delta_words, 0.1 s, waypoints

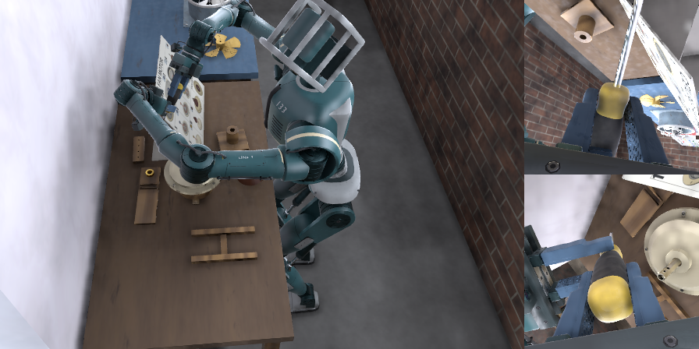R -249 1029 1199, -40 71 -58, 41 71 58, 29. L -272 1058 1170, 38 73 56, -83 0 56, 27. Base. Camera 1371, 2 76 64, 100 -3 0

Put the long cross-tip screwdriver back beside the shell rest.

R left 1 up 1 away 1 tipaway 0 open 21 L right 0 cw 1 close 26 B500500500
